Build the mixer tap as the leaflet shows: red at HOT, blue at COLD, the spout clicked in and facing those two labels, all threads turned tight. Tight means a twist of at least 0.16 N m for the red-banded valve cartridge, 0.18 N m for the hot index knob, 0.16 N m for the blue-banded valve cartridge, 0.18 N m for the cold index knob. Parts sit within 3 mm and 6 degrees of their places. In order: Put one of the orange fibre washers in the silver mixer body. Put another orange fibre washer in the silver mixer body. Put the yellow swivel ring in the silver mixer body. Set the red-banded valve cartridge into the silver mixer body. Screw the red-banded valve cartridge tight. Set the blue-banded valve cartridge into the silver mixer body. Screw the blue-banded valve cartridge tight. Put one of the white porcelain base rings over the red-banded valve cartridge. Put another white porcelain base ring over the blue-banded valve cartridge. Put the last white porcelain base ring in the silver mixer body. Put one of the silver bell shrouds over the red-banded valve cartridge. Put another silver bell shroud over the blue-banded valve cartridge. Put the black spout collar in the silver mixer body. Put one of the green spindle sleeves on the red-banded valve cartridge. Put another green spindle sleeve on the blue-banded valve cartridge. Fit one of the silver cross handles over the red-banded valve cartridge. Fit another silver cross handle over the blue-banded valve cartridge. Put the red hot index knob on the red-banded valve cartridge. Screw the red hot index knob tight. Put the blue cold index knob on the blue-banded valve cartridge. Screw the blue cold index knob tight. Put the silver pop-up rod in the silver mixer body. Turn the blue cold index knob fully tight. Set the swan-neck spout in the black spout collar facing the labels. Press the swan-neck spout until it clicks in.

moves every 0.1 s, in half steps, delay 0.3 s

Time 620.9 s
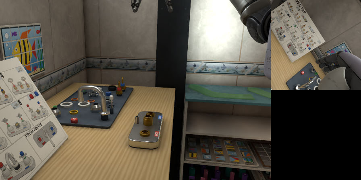C517 R514493440500600500400500496081t513490603i518589604m503590605r489590602e577456505

E523513
E528516
hold
hold
hold
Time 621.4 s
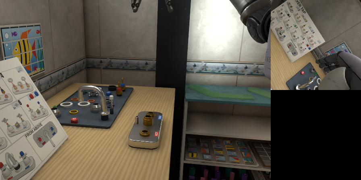C517 R514493440500600500400500496081t513490603i518589604m503590605r489590602e577456505

hold
hold
hold
hold
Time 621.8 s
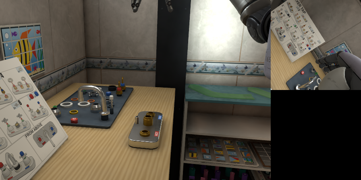C517 R514493440500600500400500496081t513490603i518589604m503590605r489590602e577456505

B501498500
B506492502
R499498498 B514481505
B523470508
B531460511
B536453512
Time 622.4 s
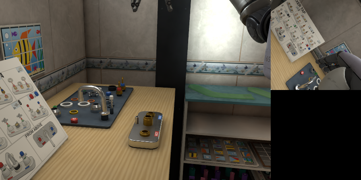C517 R513492441500600500400500496081t513490603i518589604m503590605r489590602e576456506

B539449514
B540448514
B539449514
B536453512
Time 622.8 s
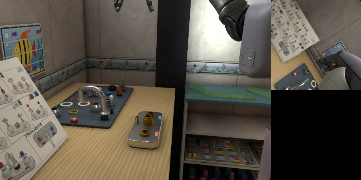C517 R498493454500600500400500493081t513490603i518589604m503590605r489590602e562456519

B531460511
B524469508
B516479506
B507490503
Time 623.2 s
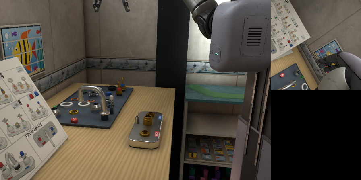C517 R481493469500600500401500489081t513490603i518589604m503590605r489590602e542456537

hold
hold
hold
hold
